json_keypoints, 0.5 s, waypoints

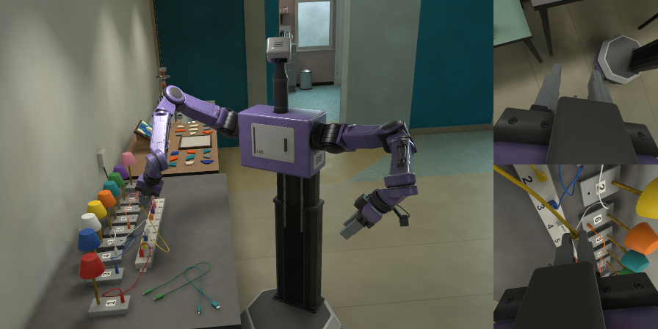R 540 -353 1021, 5 -44 -90, 52 -75 40, 10. L 527 467 1118, 6 -64 -76, -99 -15 5, 40. Base. Camera 1607 829 1757, -78 -51 -36, -53 85 -4
{"right": {"points": [534.5, -300.4, 1128.2, 532.4, -342.1, 1014.7, 548.1, -364.8, 1026.7]}, "left": {"points": [519.6, 543.6, 1209.3, 497.0, 462.0, 1119.1, 556.4, 471.1, 1116.1]}, "base": [0.0, 0.0, 0.000]}

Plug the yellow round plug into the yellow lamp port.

{"right": {"points": [519.5, -418.2, 1112.5, 560.9, -439.0, 1001.3, 562.3, -458.0, 1007.2]}, "left": {"points": [519.5, 543.0, 1209.5, 497.0, 461.5, 1119.2, 556.4, 470.6, 1116.2]}, "base": [-0.1, 0.0, 0.000]}
